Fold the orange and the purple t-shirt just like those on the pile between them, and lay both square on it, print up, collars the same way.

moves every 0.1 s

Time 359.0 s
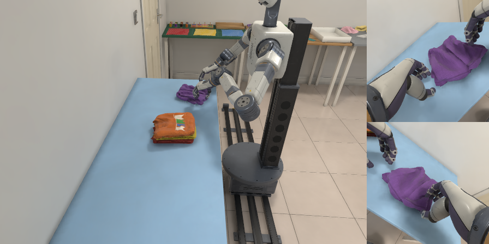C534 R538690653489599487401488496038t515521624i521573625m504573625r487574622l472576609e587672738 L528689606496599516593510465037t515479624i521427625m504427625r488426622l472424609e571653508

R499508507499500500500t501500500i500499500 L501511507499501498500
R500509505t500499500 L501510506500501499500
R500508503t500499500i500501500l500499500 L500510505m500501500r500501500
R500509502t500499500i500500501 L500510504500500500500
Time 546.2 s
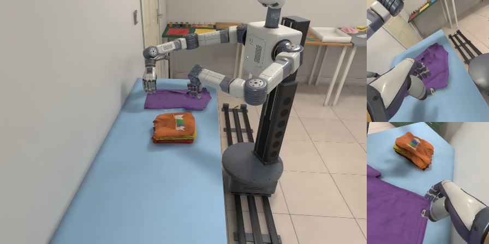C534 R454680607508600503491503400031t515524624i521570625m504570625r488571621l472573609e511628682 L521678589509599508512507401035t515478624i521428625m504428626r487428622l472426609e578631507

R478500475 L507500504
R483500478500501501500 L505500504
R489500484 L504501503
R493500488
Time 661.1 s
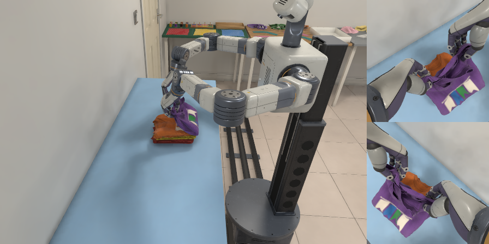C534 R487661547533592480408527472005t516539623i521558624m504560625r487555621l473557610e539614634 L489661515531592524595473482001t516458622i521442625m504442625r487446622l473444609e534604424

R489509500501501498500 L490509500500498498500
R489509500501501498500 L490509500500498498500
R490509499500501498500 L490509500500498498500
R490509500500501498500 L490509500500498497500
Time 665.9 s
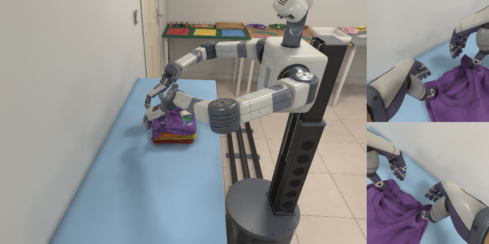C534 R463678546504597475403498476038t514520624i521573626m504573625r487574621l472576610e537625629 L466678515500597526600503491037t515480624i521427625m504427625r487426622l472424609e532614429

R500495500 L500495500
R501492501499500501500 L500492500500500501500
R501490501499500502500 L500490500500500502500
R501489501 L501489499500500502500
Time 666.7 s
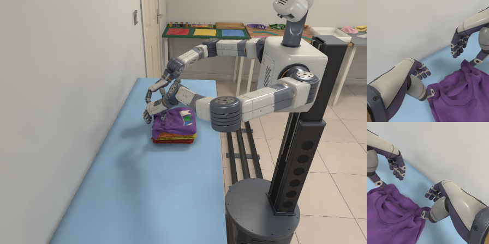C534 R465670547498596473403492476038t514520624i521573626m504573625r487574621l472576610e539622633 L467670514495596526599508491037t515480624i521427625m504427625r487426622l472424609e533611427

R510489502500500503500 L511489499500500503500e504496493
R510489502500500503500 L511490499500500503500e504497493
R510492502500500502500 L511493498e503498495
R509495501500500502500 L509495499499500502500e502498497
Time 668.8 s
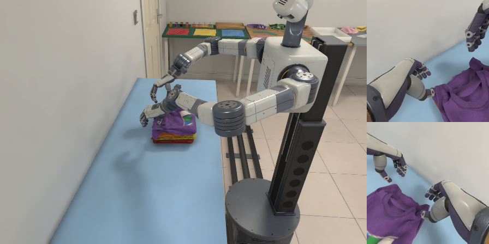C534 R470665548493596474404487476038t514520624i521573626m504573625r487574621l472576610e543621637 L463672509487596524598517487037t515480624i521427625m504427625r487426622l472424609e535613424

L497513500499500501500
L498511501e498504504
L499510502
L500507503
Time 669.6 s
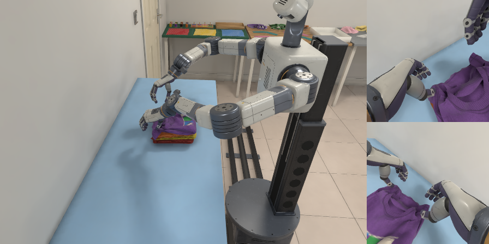C534 R470665548493596474404487476038t514520624i521573626m504573625r487574621l472576610e543621637 L461680511486596523598518487037t515480624i521427625m504427625r487426622l472424609e533617427

L501501509
L501501508
L501501507
L502500508
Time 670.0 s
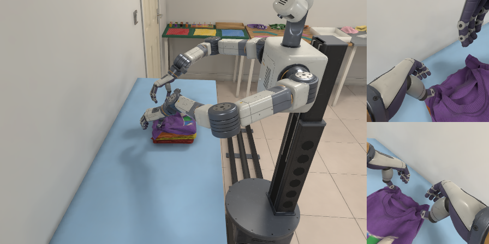C534 R470665548493596474404487476038t514520624i521573626m504573625r487574621l472576610e543621637 L462680514486596523598518487037t515480624i521427625m504427625r487426622l472424609e532618429

L501500508
L501501508
L501501508
L502500507
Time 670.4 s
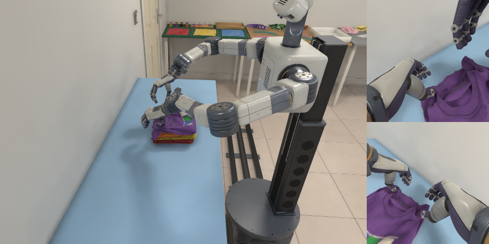C534 R470665548493596474404487476038t514520624i521573626m504573625r487574621l472576610e543621637 L462680518486596523598518487037t515480624i521427625m504427625r487426622l472424609e531619431

L502500506
L501501505e498498504
L501501504
hold
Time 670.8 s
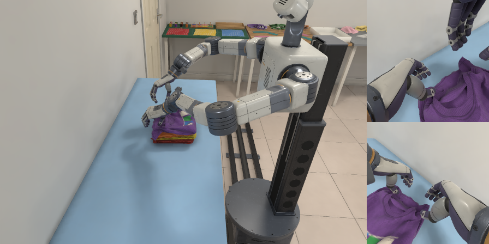C534 R470665548493596474404487476038t514520624i521573626m504573625r487574621l472576610e543621637 L463680520486596523598518487037t515480624i521427625m504427625r487426622l472424609e530618433

hold
hold
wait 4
L500497500
L500494499
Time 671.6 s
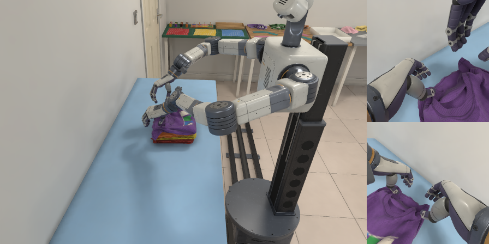C534 R470665548493596474404487476038t514520624i521573626m504573625r487574621l472576610e543621637 L463680520486596523598518487037t515480624i521427625m504427625r487426622l472424609e530618433

L499491498
L499491496
L499491493
L499491490
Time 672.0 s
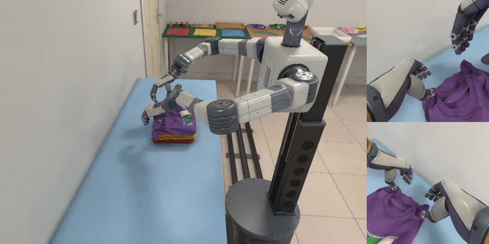C534 R470665548493596473404487476038t514520624i521573626m504573625r487574621l472576610e543621637 L463676518486596523598518487037t515480624i521427625m504427625r487426622l472424609e531616431

L498493487
L498495484
L499498482
L500500482e507496487
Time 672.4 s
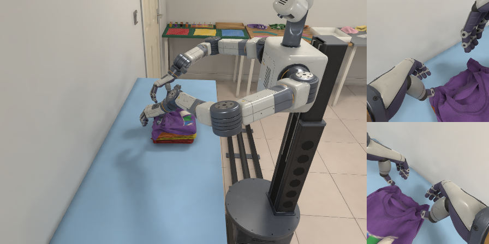C534 R470665548493596473404487476038t514520624i521573626m504573625r487574621l472576610e543621637 L462674511486596523598518487037t515480624i521427625m504427625r487426622l472424609e533615426

L499503482e506496489
L499505483
L499506486
L500508488
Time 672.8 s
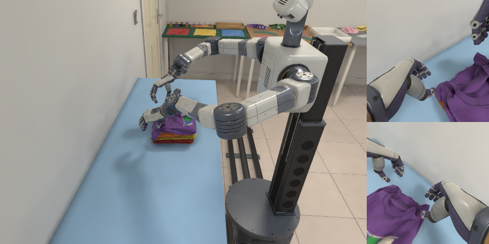C534 R470665548493596473404487476038t514520624i521573626m504573625r487574621l472576610e543621637 L462676505486596523598518487037t515480624i521427625m504427625r487426622l472424609e536614422

L500509491
L500511493
L500511495
L500510496
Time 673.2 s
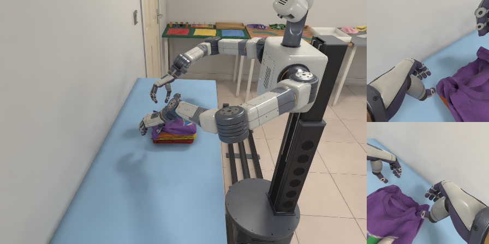C534 R470665548493596474404487476038t514520624i521573626m504573625r487574621l472576610e543621637 L462680502486596523598518487037t515480624i521427625m504427625r487426622l472424609e537616420

L500508500
L500506504
L500504507
L500501508
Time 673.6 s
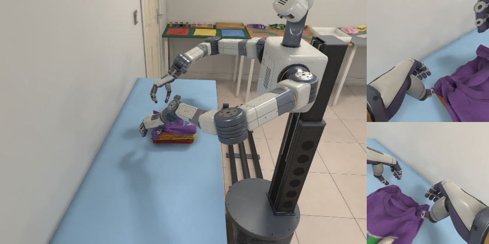C534 R470665548493596474404487476038t514520624i521573626m504573625r487574621l472576610e543621637 L462683503486596523598518487037t515480624i521427625m504427625r487426622l472424609e537618421

L501500508
L501499508
L500499507
L500499507
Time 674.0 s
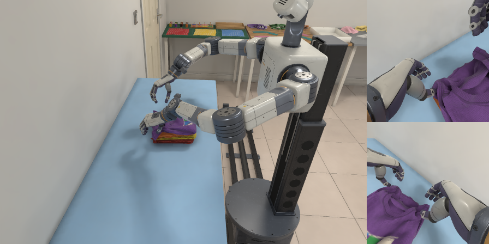C534 R470665548493596474404487476038t514520624i521573626m504573625r487574621l472576610e543621637 L462682507486596523598518487037t515480624i521427625m504427625r487426622l472424609e535619423

L500500507
L501499508e497496504
L501499507e496498506
L500499507e497499505
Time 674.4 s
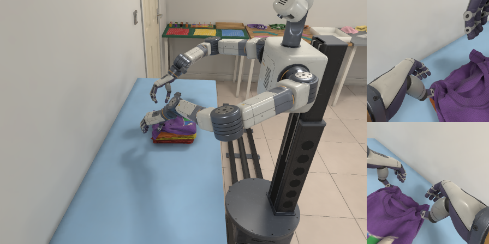C534 R470665548493596474404487476038t514520624i521573626m504573625r487574621l472576610e543621637 L462682510486596523598518487037t515480624i521427625m504427625r487426622l472424609e534618425

L501500507
L501499507
L501499507
L500500507
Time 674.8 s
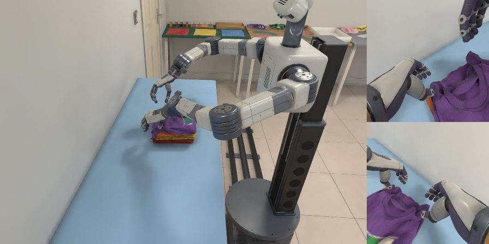C534 R470665548493596474404487476038t514520624i521573626m504573625r487574621l472576610e543621637 L463682513486596523598518487037t515480624i521427625m504427625r487426622l472424609e533619427

L500500507
L500500506
L501500505
L501500503
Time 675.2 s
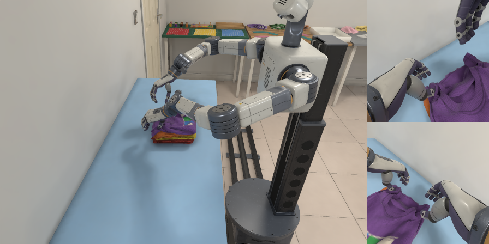C534 R470665548493596474404487476038t514520624i521573626m504573625r487574621l472576610e543621637 L463682515486596523598518487037t515480624i521427625m504427625r487426622l472424609e532619429

hold
L500500501
hold
hold
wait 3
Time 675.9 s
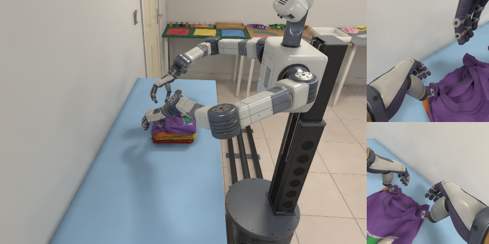C534 R470665548493596474404487476038t514520624i521573626m504573625r487574621l472576610e543621637 L463682515486596523598518487037t515480624i521427625m504427625r487426622l472424609e532619429

R500501500t501500500 L500497500
Rt501501500m500499500l500499500 L500495500
R501503499500500499500 L500492500
R501504499t500501500i500499500m500501500r500499500l500498500 L500490500
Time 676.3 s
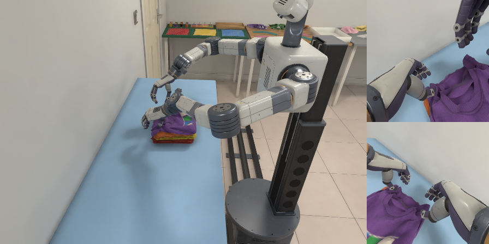C534 R470666548494596473404487476037t515521624i521573626m504573625r487574621l472575610e543621637 L463680515486596523598518487037t515480624i521427625m504427625r487426622l472424609e532618429

R501505499501501498500t500505499i500497499m500499500 L501488500
R501506499t499500500i500499500m500501500r500498500 L503488500500501499500t500499500i500501500r500501500l500501500
R502506499500501498500t500504500i500498500m500499500 L506489499500501498500
R502507499t500500501m500498500r500498500l500499500 L509489498500501497500r500505500l500505500e502488494
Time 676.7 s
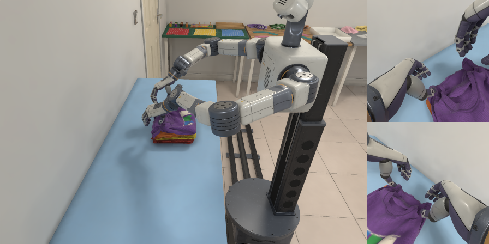C534 R471668548496596474403490477033t515524624i521571625m504573625r487572621l472574610e542622636 L464675515488596524598516486036t515479624i521428625m504427625r487427622l472425609e532616428

R502506499500500498500t501504500i500498500m500498500 L512490498501500496500t501494500i500502500m500501500r500506500l501506500e502487494
R502506499500500498500t500500501m500497500l500498500 L514493498501500496500t500498500m500503500r500502499l501501500e502491495
R501506499500501498500t500499500e498498498 L513496498500501496500t500495499i500503500m500502500
R501506499501501498500t500501500m500501500r500499500 L512498499500501496500t499500500m500502500r500499500l500499500
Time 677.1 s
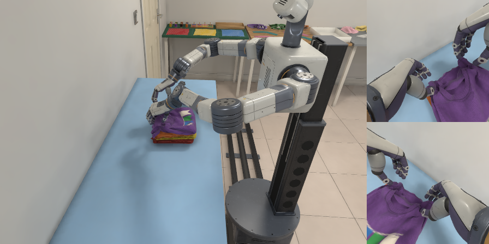C534 R472671547498597474403492478030t515525625i521569625m504570625r487571621l472572610e542623636 L470672514492597524598511486031t515475624i521430625m504429625r487430621l473428609e533612425

R501505499t500500499m500499500 L511500499500501496500t500496500m501500500
R501506500500500498500t500502499m500499500r500499500l500499500 L512502498500500496500t500502500r500501500l500501500
R501504500t499500500i500499500 L510502498500500497500t500497500i500503500m500501500l500501500
R501503500t500500501 L508502499500501498500t500501500i500501500m499500500l500501500
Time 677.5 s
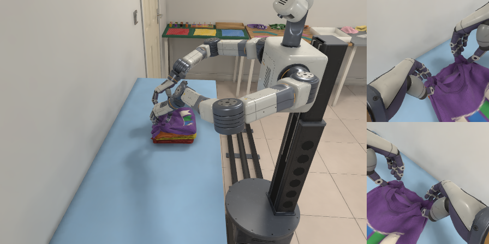C534 R472673547501597474403495478028t515525624i521569625m504569625r487569621l472571610e541622635 L475673514498597524599506485027t515473624i521433625m504430625r487431621l473428609e534611424

R501502499t500499500 L506502500500501498500m500502500
R500502499500501499500 L504502500i500499500
L502501500
hold
hold
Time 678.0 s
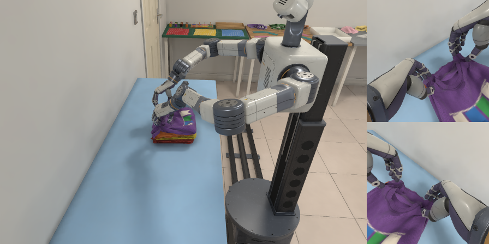C534 R472673547501597474402496479029t515525624i521568625m504569625r487569621l472571610e541623635 L476673514499597524599505485027t515474624i521432625m504432625r487431621l473429609e535611423

R500503500t500499500i500501500m500501500r500501500l500501500 L500503500t500502500i500498500m500498500r500499500l500499500
R500506500 L500506500
R501509500i500501500 L500509500
R500511500 L499511500
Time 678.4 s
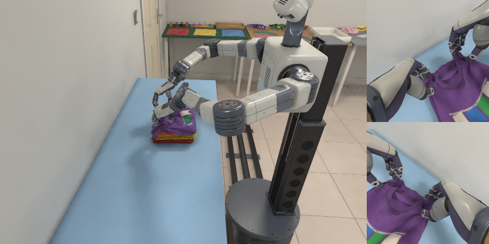C534 R473676547501597474402496479031t515524624i521569625m504570625r487570621l472572610e541624635 L476675514499597524599505485031t515476624i521430625m504430625r487430621l473428609e535612423

R500512500500500501500 L499513500
R501513500 L499513500
R501512501 L499511500
R500511501 L500510501500500501500
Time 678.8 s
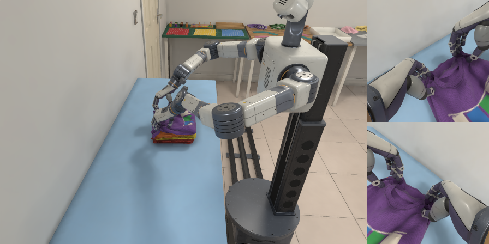C534 R473681547500597474402495479031t515524624i521569625m504570625r487570621l472572610e542627634 L476680514499597524599505485031t515476624i521430625m504430625r487430621l473428609e535615424

R500508500 L500508501
R500506500r500496500l500496500 L499506500t500497500i500503500m500504500r500503500l500503500
R498503500500500501500t501505500i500497500m500499500r500494500l500494500 L498503500t501495500m500501500r500505500l500505500
R497501500t501510498i500495499m500497499 L497501500501500501500t501489498i500506499m500502499r500505500l500505500
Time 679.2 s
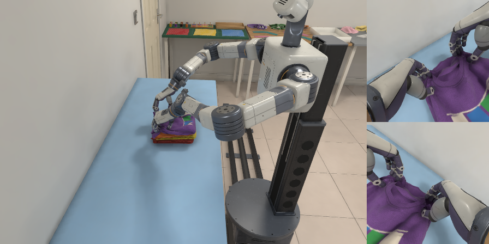C534 R473683547500597474402494479029t515525624i521569625m504570625r487567621l472569610e542628634 L475683514498597524599506485027t515474624i521432625m504432625r487433621l472431609e535617424

R496500499500500502500t501514497i500493498m500496499 L496500501501500502500t501486496i499508498m500503499r500505500l500504500
R496500499t501512497i500494498m500496499r500498500l501498500 L496500500t501488497m500504499l500503500
R496500499499500502500i500496499r500498500 L497500501500500502500l500503500
R497500499499500503500i500497500m500497500r500497500l500498500 L497500500500500503500i500502500m500502500r500502500
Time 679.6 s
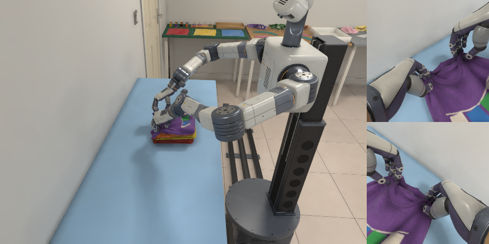C534 R471683547498597474403493479011t516538621i521562623m504565624r487564621l472566610e542629634 L474683514497597525599507485009t516461621i520439624m504435624r487437621l472435609e535618424

R497500500499500503500t500502500i500497500l500498500 L497500501500500503500t500497500i500502500m500502500r500502500l500502500
R498500500499500503500t500502500m500498500r500498500l500497500 L497500500501500503500i500503500m500502500r500502500l500502500
R498500500499500503500t500503500i500497500m500498500r500498500 L498500500501500503500t500497499m500503500r500503500l500503500
Rt500503499i500497500m500497500r500498500l500498500 Lt500497499i500503499m500503500r500503500l500503500
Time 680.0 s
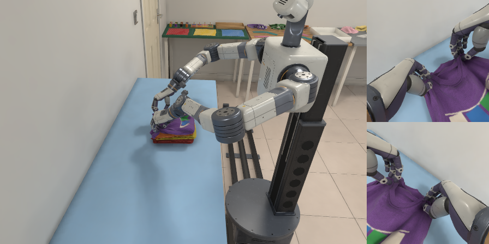C534 R470683546494596473403488479005t517541621i521559624m504562624r487561621l473562610e543630634 L473683514492596526598512485003t517458621i520442624m504438624r487440621l472438609e535620424

Rt500504499r500497500l500498500 Lt500497499i500503499m500503500
Ri500497499m500497500l500497500 Lr500502500
Rt500504499i500497499r500498500 Lt500497500l500501500
Rr500498500 Lt500496499i500503500m500502500l500501500
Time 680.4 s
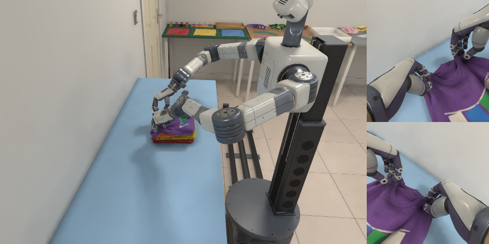C534 R470683546493596473403487479001t517542621i521557624m504559624r487558621l472559610e543630634 L473683514491596526598513485001t517458621i520443624m504440624r487443621l472440609e535620424

Rt500504499i500496499m500498499l500499500 Lr500501500l500502500
Rl500499500 Lt500496498i500504499r500502500
Rr500499500 Lt500495499i500504499m500502500l500502500
Rt500505499l500499500
Li500505499m500502499r500501500
Ri499495499m500498500r500499500 Lt500495498i500506498m500503499r500502500l500502500
Rl500499500 Lt500494498
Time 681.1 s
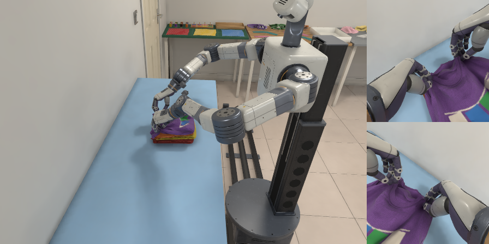C534 R470683546493596473403487479000t517543622i521557624m504558624r487555621l472557610e543630634 L473683514491596526598513485000t516456622i521444624m504443624r487446622l472444609e535620424

Rt500505498m500497500r500499500
R499498500t500506497i500494498r500498500l500498500 L500498500r500501500
R499496500501500499500 L499496500500500499500
R499494500501500498500i500494498 L498494500500500498500m500502499e497489502
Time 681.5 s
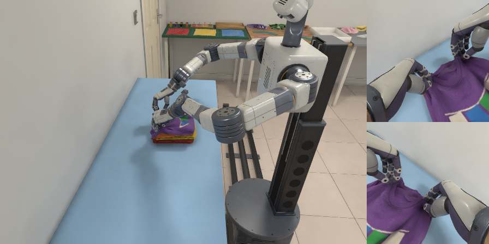C534 R470682546494596473403488479000t516542622i521557624m504556624r487553621l472555610e542629634 L472682514492596526598512485000t516455622i521446624m504443624r487447622l472445609e535619424

R498493499501500497500t500507498 L498493500499500497500l500501500e496489504
R497493500501500497500 L497492500499500497500i500504499e497490503
R497493500501500496500 L497493499499500496500
R496494500501500496500m500498499 L496494498499500496500
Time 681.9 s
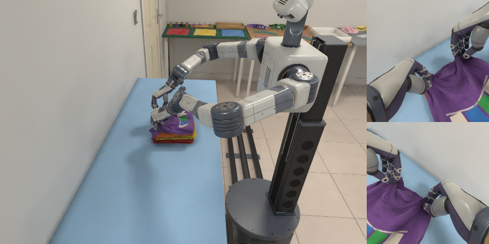C534 R469679546499597474403493479000t516542622i521557625m504556624r487553621l472555610e541627633 L471679514497597525599507485000t516455622i521446624m504444624r487447622l472446609e534615425

R496495500501500496500i500493498l500499500 L496495499500500496500t501495498r500501500
R497496500500500497500 L496496499500500497500
R498496500500500498500r500499500 L497497500500500498500
Rt500508497i499493498
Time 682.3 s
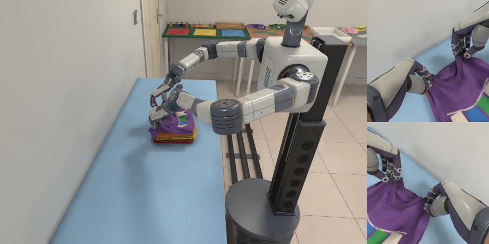C534 R468678546502597475402497479000t516542622i522557625m504556624r487553621l472554610e539625632 L470678514501597525599503485000t516455621i521446624m504444624r487448622l472446609e533613426

L500499500
hold
L500500500
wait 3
L500501500
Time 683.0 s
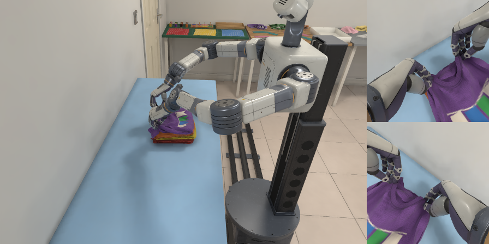C534 R468678546502597475402497479000t516542622i521556625m504555624r487552621l472554610e539625631 L470677514501597525599503485000t516455621i521446624m504444624r487448622l472446609e533613426

hold
hold
hold
R498502500500500498500 L499502500499500498500
R497503500501500496500e496494497 L498503500499500497500
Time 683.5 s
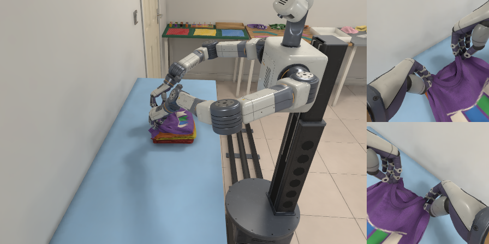C534 R467678546503597475402498479000t516542622i521556625m504555624r487552621l472554610e539625631 L470678514502597524599502485000t516455621i521446624m504444624r487448622l472446609e533613427

R496504500501500496500 L497504500500500496500
R496504500501500496500 L496505499500500496500
R497504500t500504498i500496498m500499500r500502500l500501500 L497504499499500497500t500499499i499502499m500501500r500498500l500498500
R498502500t499496501i500502500m500504501r500507500l500505500 L497502499t500507502i500496501m500497501r500493500l499493500
